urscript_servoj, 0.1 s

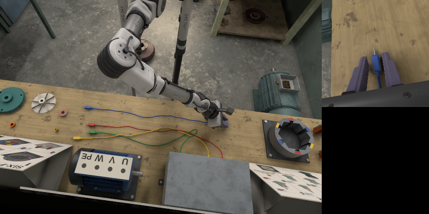R joints 12 101 -126 115 51 -12 -139, 570 394 23, -2 69 -72, 100 2 -1, 25. Torso joints 674. Camera 966 106 854, -46 -2 -89, -12 99 4
servoj([0.2142, 1.7642, -2.1947, 2.0107, 0.8929, -0.2032, -2.4315])
rq_move(198)
set_torso([0.674])

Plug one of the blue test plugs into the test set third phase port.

servoj([0.2197, 1.7481, -2.1916, 2.0094, 0.8806, -0.2142, -2.4302])
